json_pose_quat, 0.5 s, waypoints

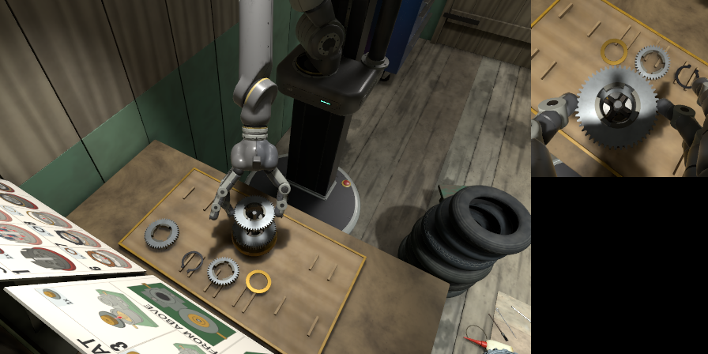R 590 97 135, 51 29 -81, 52 -85 2, 96, tips 0 -63 176, 30 95 176, 0 57 178, -30 94 176. Camera 1004 364 861, -55 -31 -77, -51 86 2
{"arm": {"position": [0.590, 0.097, 0.135], "rotation": [0.075, -0.915, -0.259, -0.300], "gripper": 0.096, "thumb": [0.000, -0.063, 0.176], "index": [0.030, 0.095, 0.176], "middle": [0.000, 0.057, 0.178], "ring": [-0.030, 0.094, 0.176]}}

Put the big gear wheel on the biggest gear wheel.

{"arm": {"position": [0.590, 0.097, 0.104], "rotation": [0.074, -0.915, -0.258, -0.302], "gripper": 0.081, "thumb": [0.000, -0.041, 0.175], "middle": [0.000, 0.023, 0.173]}}
